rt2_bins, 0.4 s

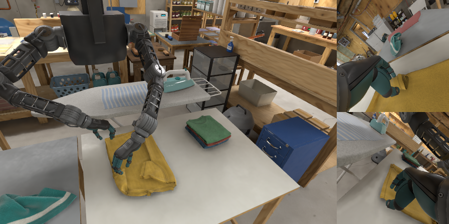R 433 -89 43, 0 13 -99, 8 99 13, 35, tips 15 22 124, 21 72 126, 4 72 125, -12 72 122. L 671 -64 51, 14 -15 -98, -28 94 -18, 31, tips 15 -24 124, 21 -69 125, 4 -70 125, -12 -70 122. Base. Camera 1238 -170 740, -72 40 -57, 45 89 5

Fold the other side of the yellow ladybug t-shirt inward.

0 128 127 121 128 128 128 162 128 128 128 128 128 128 128 128 128 128 128 128 128 128 123 128 128 128 172 128 128 128 128 128 128 128 128 128 128 128 128 128 128 128
